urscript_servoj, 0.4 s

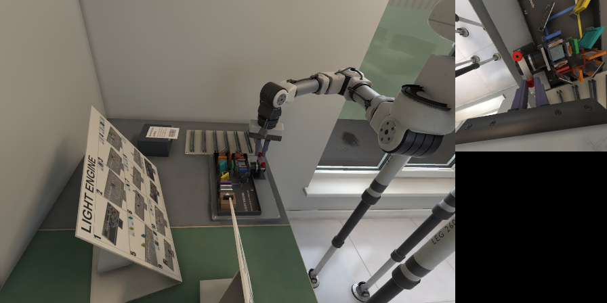R joints 85 90 -90 131 90 -90 -49, 583 -123 883, 0 0 -100, 100 9 0, 14. Torso joints 629. Base. Camera 636 575 1389, 8 -80 -60, -98 -17 10
servoj([1.4825, 1.5675, -1.5779, 2.2813, 1.5631, -1.5710, -0.8606])
rq_move(223)
set_torso([0.629])
set_base([0.000, 0.000, 0.0000])

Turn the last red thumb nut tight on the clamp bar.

servoj([1.4803, 1.5640, -1.5744, 2.2785, 1.5657, -1.5708, 0.0806])
rq_move(255)
set_torso([0.628])
set_base([0.000, 0.000, 0.0004])
